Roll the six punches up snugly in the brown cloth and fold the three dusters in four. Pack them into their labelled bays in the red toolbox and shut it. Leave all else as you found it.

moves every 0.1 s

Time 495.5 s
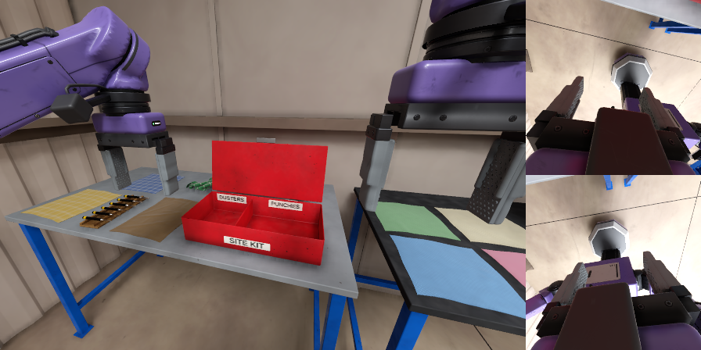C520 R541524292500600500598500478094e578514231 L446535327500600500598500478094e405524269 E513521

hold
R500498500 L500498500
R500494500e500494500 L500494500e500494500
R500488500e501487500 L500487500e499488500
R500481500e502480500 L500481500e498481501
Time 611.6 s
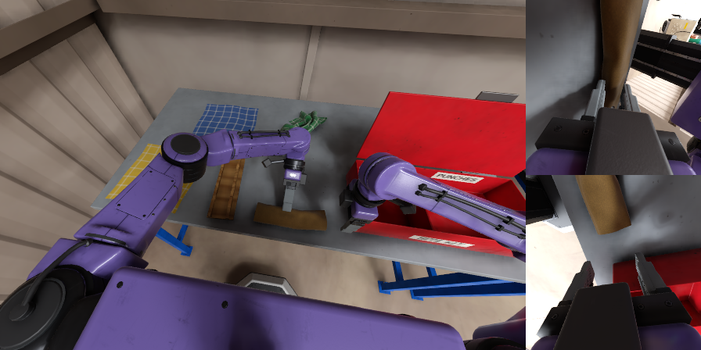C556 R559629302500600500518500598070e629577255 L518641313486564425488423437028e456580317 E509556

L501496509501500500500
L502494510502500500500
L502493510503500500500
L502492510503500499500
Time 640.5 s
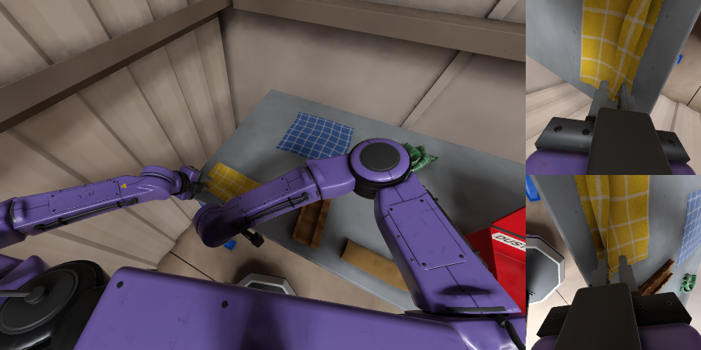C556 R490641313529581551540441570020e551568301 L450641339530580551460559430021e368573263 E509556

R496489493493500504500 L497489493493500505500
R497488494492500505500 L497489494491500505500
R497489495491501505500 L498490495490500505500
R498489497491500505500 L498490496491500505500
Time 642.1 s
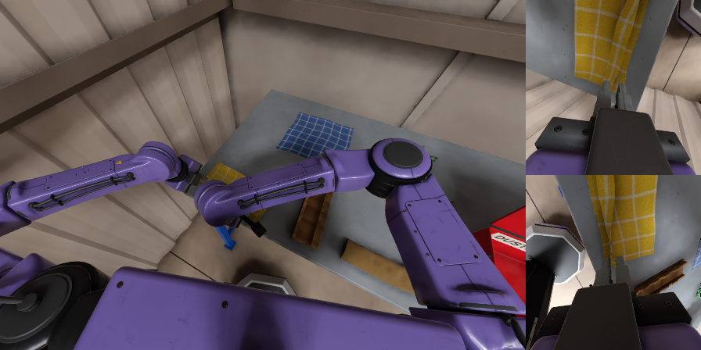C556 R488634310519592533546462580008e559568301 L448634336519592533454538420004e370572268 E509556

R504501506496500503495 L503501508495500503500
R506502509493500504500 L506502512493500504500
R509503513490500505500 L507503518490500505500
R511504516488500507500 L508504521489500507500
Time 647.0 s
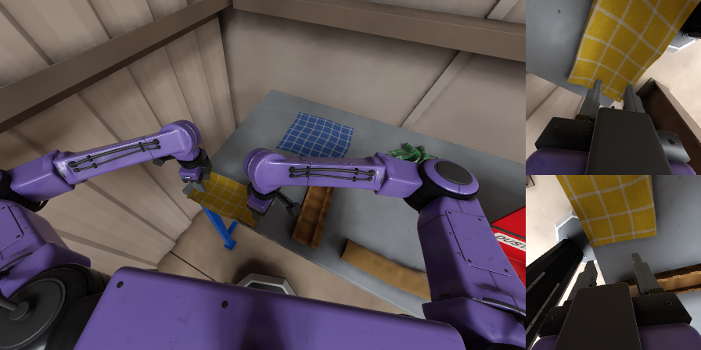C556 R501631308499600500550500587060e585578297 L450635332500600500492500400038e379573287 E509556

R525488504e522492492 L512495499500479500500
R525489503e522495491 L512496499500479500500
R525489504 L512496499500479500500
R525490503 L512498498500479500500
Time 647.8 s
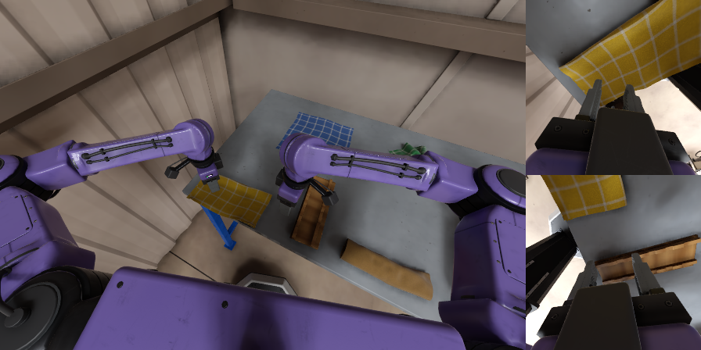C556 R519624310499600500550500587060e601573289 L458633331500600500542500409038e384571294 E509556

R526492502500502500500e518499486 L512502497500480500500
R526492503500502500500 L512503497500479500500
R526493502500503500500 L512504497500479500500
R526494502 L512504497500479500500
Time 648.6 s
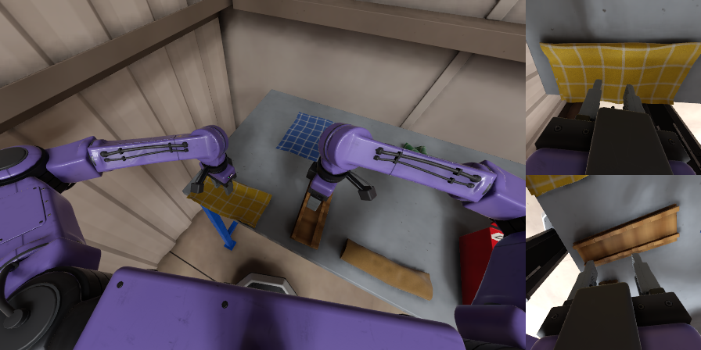C556 R539619312500600500556500583060e615571277 L467636329500600500584500446038e389571299 E509556

R518497501500502500500 L508505497500486500500e505500505
R512498500 L506504498500490499500e504501503
R508499500 L503503499500494499500
hold
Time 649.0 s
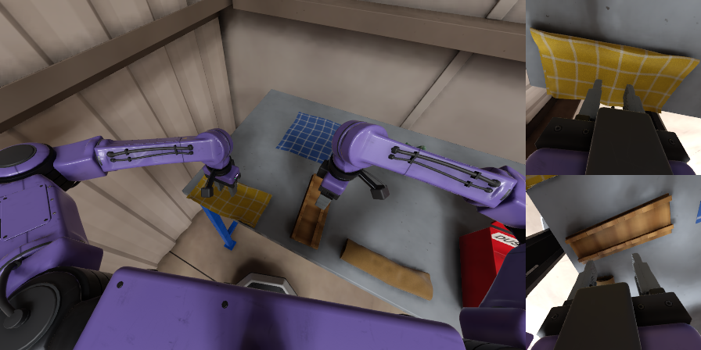C556 R544618312499600500557500582060e618570273 L469637328500600500591500458038e391571301 E509556

hold
hold
L500501499
R500500500500501500500 L500502499
L500505500
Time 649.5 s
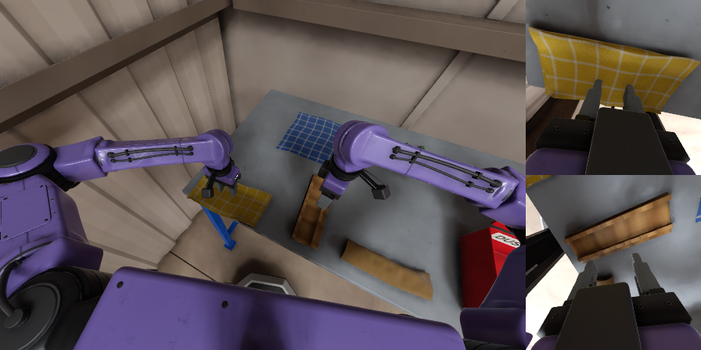C556 R544618312500600500557500582060e618570273 L470638328500600500591500459038e391572301 E509556

L500508500500501500500
L500511500
L499513499
L499515499500502500500
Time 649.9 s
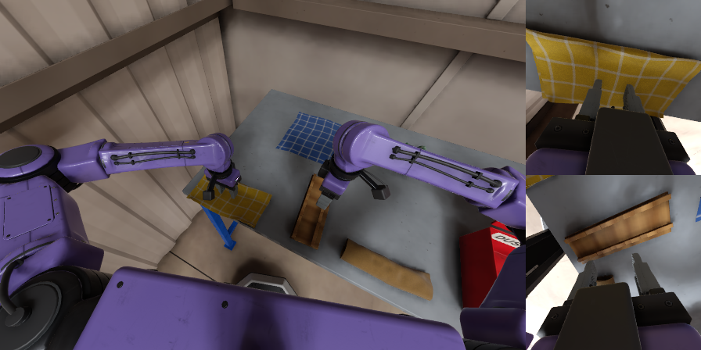C556 R544618312500600500558500582060e619570273 L469642328500600500591500459038e391573301 E509556

L499515499
L500513500
L500510500500501500500
L500507499
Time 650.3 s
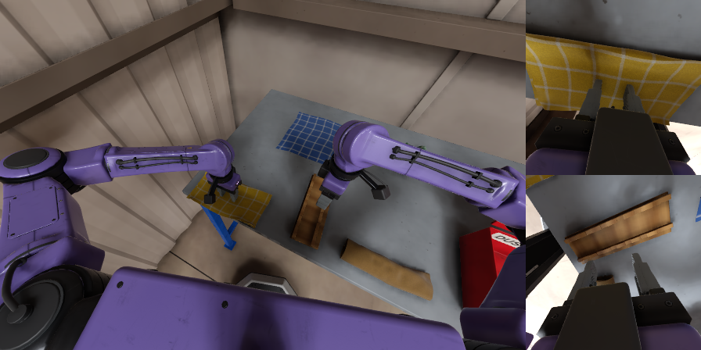C556 R544618312500600500558500582060e619570273 L469647328500600500590500457038e391575301 E509556

L499504500
L499502500
hold
hold
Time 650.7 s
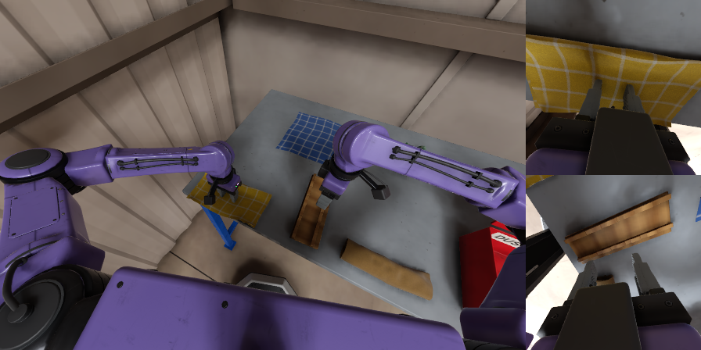C556 R544618312500600500558500582060e618570273 L469648328500600500590500456038e391575301 E509556

L500501500500500500497
hold
L500501500500500500497
hold
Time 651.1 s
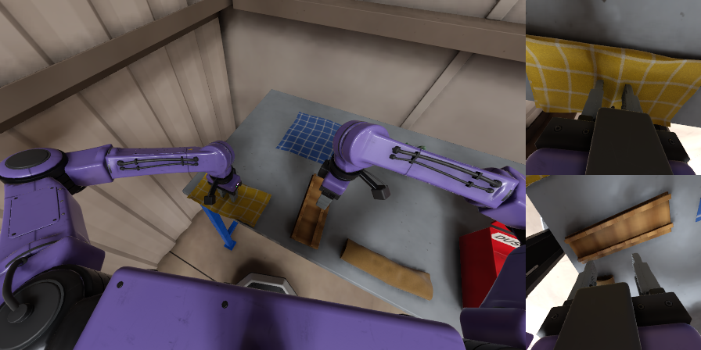C556 R544618312500600500558500582060e619570273 L469648328500600500590500456033e391575301 E509556

L500501500500500500497
hold
L500501500500500500497
hold
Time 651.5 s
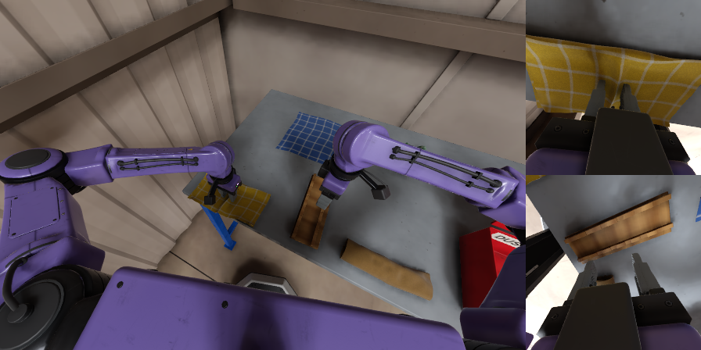C556 R544618312500600500558500582060e619570273 L469648328500600500590500456028e391575301 E509556

L500501500500500500497
hold
L499501500500500500497
hold
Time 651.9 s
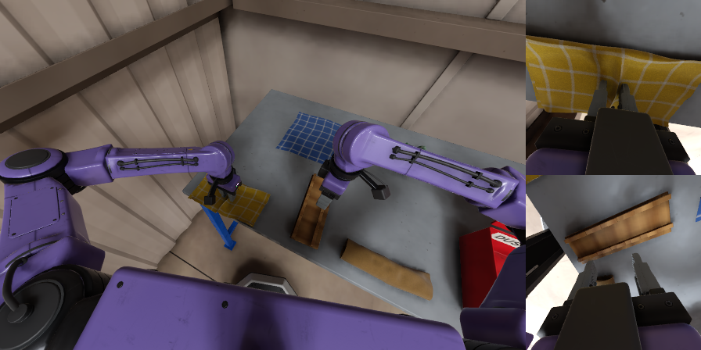C556 R544618312500600500558500582060e618570273 L469648328500600500590500456022e391575301 E509556

L500501500500500500497
Le501504500
L500501500500500500497
hold
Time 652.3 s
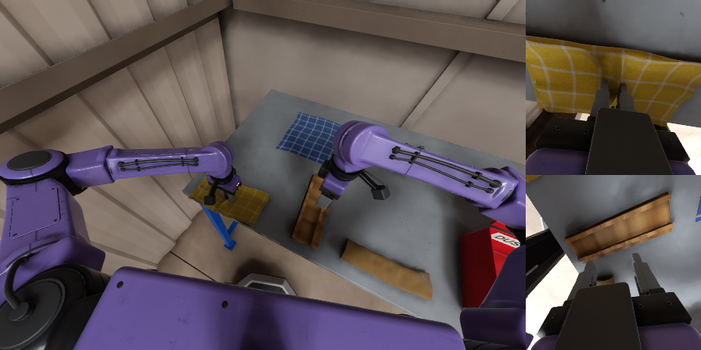C556 R544618312500600500558500582060e619570273 L469648328500600500590500456017e391576301 E509556

L499501500500500500497
hold
L500501500500500500497
hold
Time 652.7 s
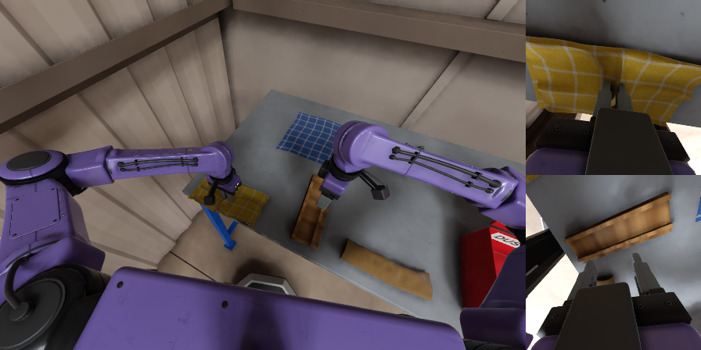C556 R544618312500600500558500582060e618570273 L469648328500600500590500456012e391576301 E509556

L500501500500500500497
hold
L500501500500499500497
hold
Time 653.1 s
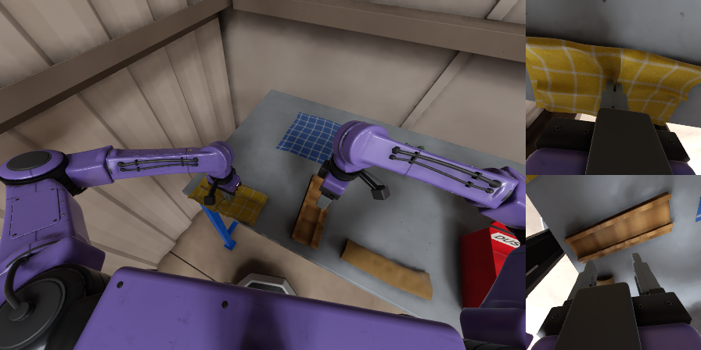C556 R544618312500600500558500582060e618570273 L469648328500600500590500456003e391576301 E509556

L500501500500500500497
hold
hold
L500501500499500500506
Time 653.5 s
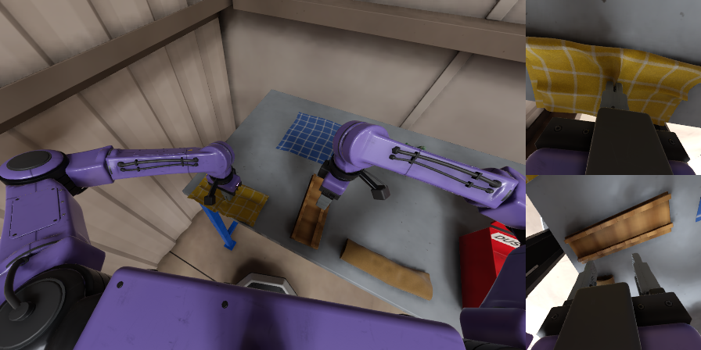C556 R544618312500600500558500582060e619570273 L469648328500600500590500456003e391576301 E509556

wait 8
L500501500500500500504
L500500500
hold
hold
hold
L500499500
L500497500
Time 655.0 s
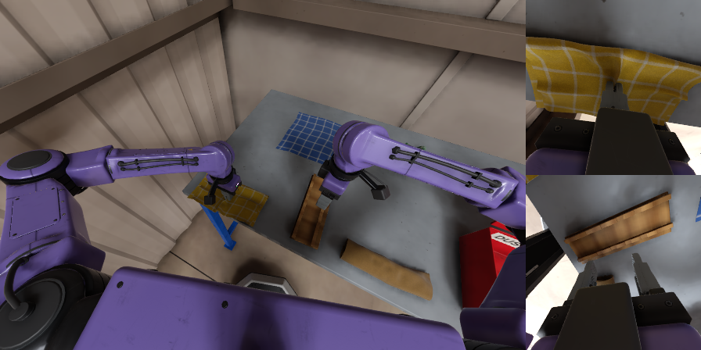C556 R544618312500600500558500582060e619570273 L469648328500600500590500456003e391576301 E509556

L500494500
L500492500
L500489501
L501486501
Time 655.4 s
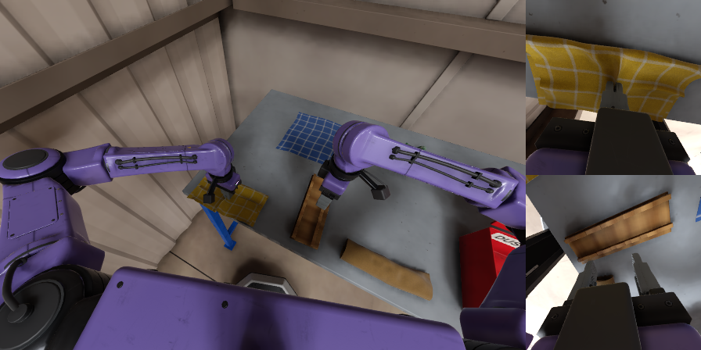C556 R544618312500600500558500582060e619570273 L469645328500600500590500456003e391575301 E509556

L501484502
L501484502
L502483503
L502481504e503495502
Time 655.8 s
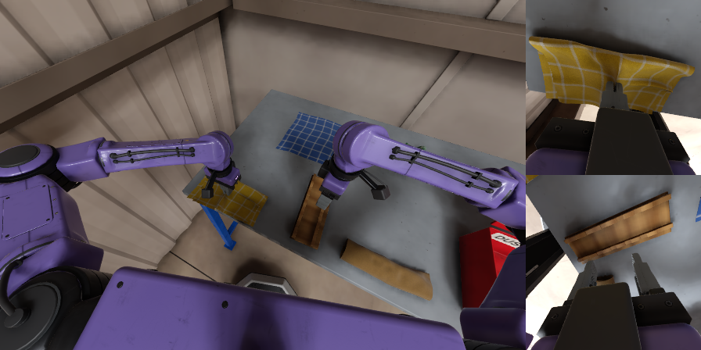C556 R544618312500600500558500582060e619570273 L470639328500600500590500456003e391572301 E509556

L503479507
L504478510
L506478513
L506478514
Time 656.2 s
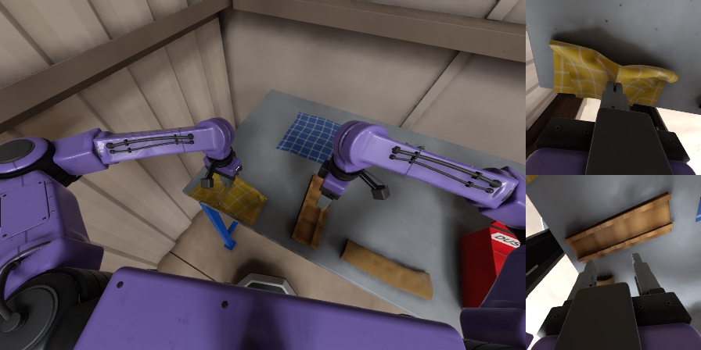C556 R544618312500600500558500582060e619570273 L471631332500600500590500456003e393569303 E509556

L507479515
L507479516
L507480517e510493507
L507481518e510496507
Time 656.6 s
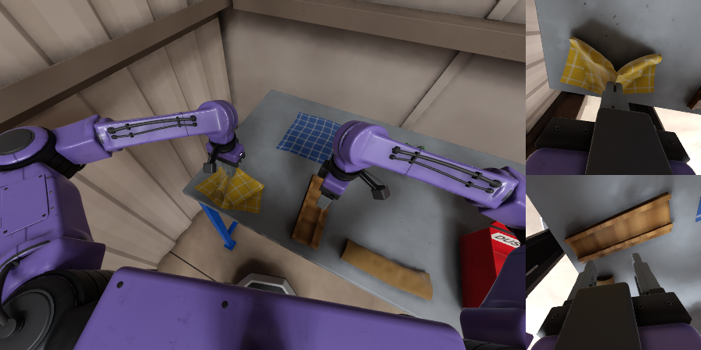C556 R544618312500600500558500582060e619570273 L474623338500600500590500456003e396565305 E509556

L507482519
L507484520
L508485521
L507486522
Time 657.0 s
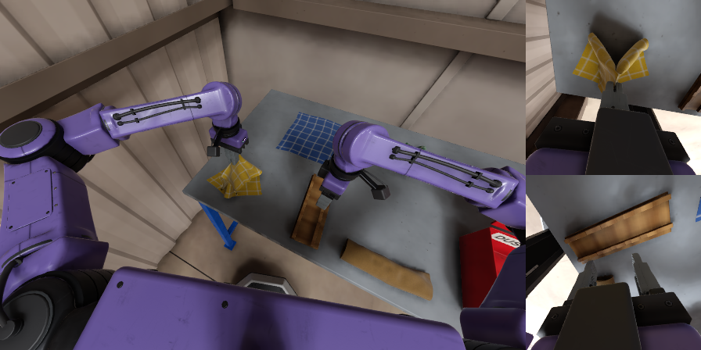C556 R544618312500600500558500582060e619570273 L476617345500600499590500456003e401563308 E509556

L507487522
L507489522
L506491519
L505493516e510500505
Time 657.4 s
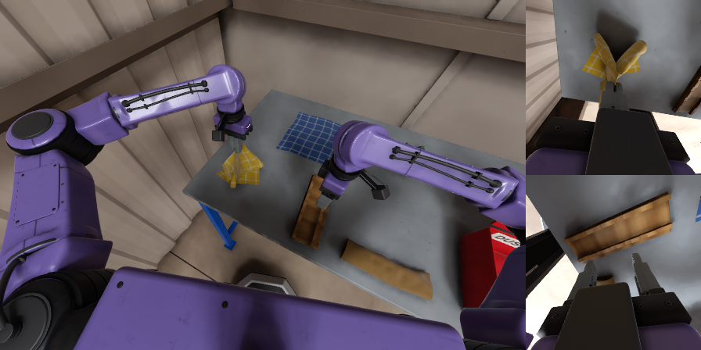C556 R544618312500600500558500582060e619570273 L478613352500600499590500456003e406560311 E509556

L503495511e507503504
L502498507e504501502
L500499504e502500501
hold
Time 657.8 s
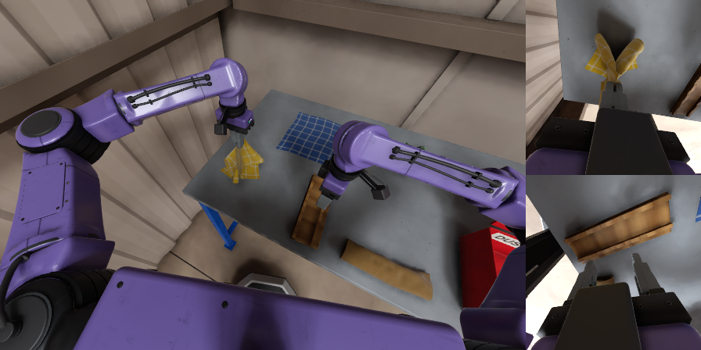C556 R544618312500600500558500582060e619570273 L480612356500600500590500456003e408561312 E509556

hold
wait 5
L501501501
L502503502
L504507504
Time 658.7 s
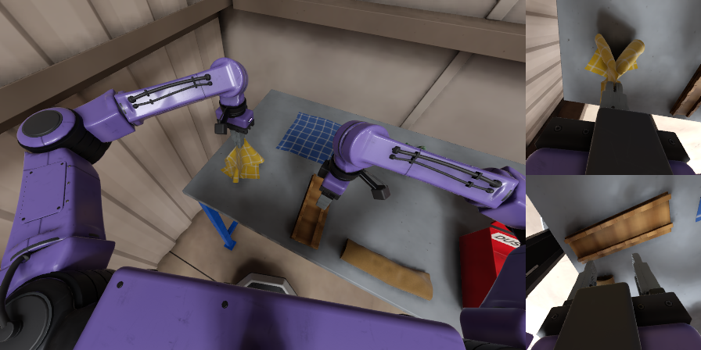C556 R544618312500600500558500582060e619570273 L480612357500600500590500456003e409561312 E509556

L505510507
L506514510
L508517511
L509520512
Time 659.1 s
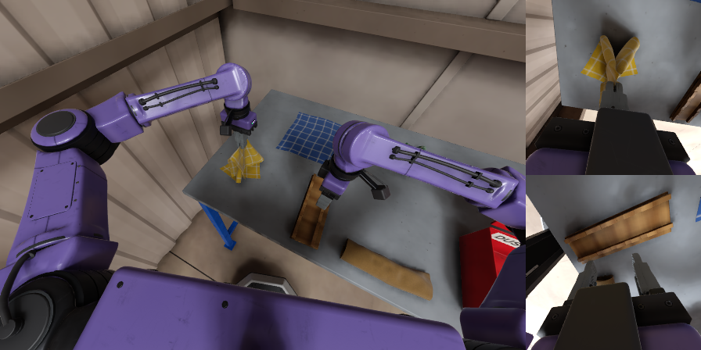C556 R544618312500600500558500582060e619570273 L482617360500600499590500456003e412563314 E509556

L509521513e513513506
L509521513e512514505
L508522512e511514504
L508522512e512512504
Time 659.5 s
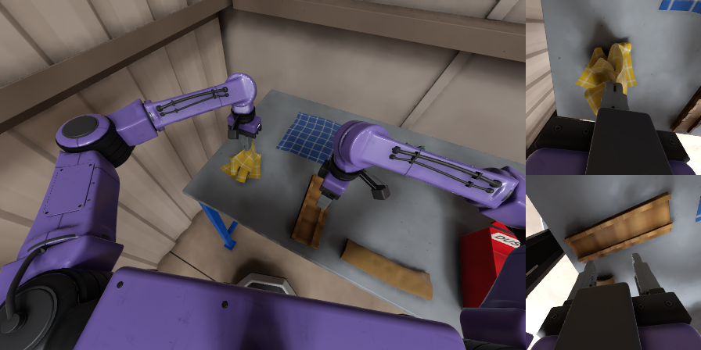C556 R544618312500600500558500582060e618570273 L485623364500600499590500456003e417567316 E509556

L508522512e513512505
L508522511e514511504
L507521510e511512502
R500500500 L506519508
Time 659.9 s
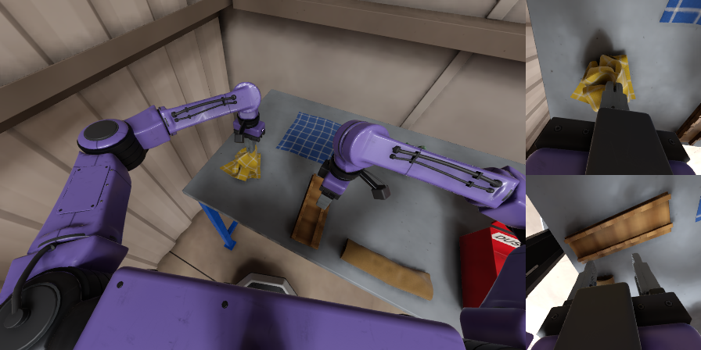C556 R544618312500600500558500582060e618570273 L488632368500600499590500456003e422572317 E509556

L504515507
L503511505
L502507503
hold
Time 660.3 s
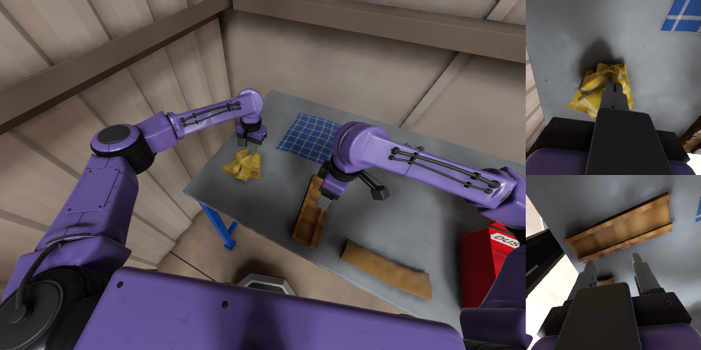C556 R544618312500600500558500582060e618571273 L489638371500600500590500456003e425575318 E509556

hold
hold
hold
L500500500500500500528
hold
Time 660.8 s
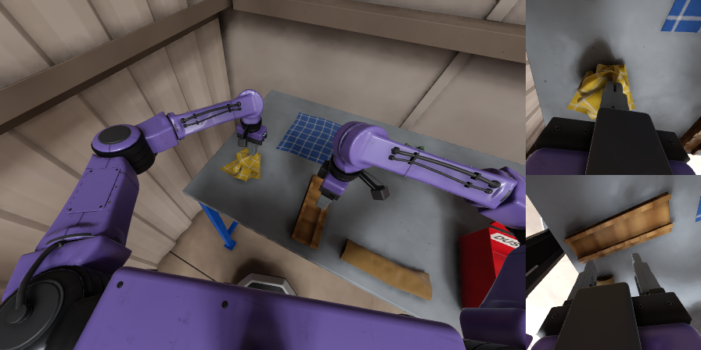C556 R544618312500600500558500582060e619571273 L489638371500600500590500456010e425575318 E509556

hold
hold
hold
hold
R497500501500499500492e498502503 L499497500
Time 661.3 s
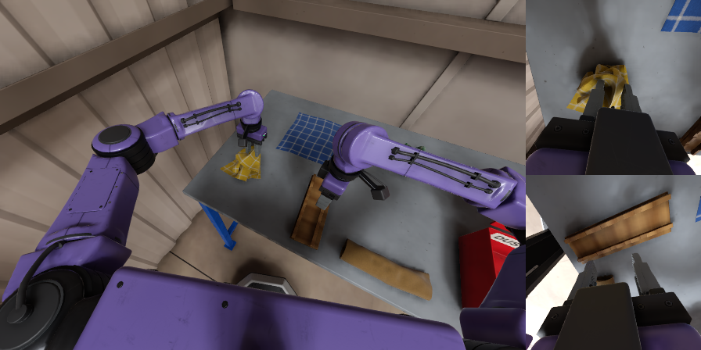C556 R544618312500600500558500582056e619571273 L489638371500600500590500456031e425575318 E509556

R494500502500498500500e495503506 L499494500500501500500
R488499504500497500492e491503511 L497488500500502500500
R482499506500496500500e486501516 L495482500500504500500
R475500508500495500492e479500522 L491477499500508500500
